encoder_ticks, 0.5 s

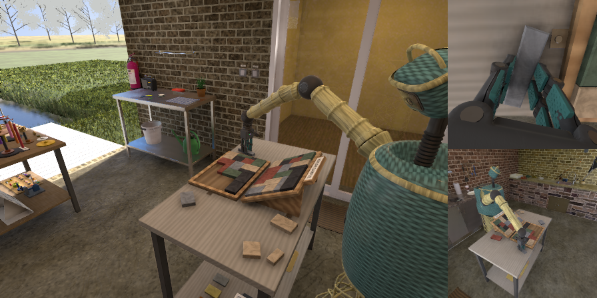R joints 124 23 -5 67 -10 -55 -1, 886 -542 33, 0 1 -100, 26 97 1, 31. Torso joints 566. Base. Camera 192 806 756, 49 -76 -43, -84 -54 -1
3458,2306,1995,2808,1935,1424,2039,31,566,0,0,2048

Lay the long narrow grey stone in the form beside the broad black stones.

3496,2297,1992,2819,1923,1397,2073,22,565,0,0,2048
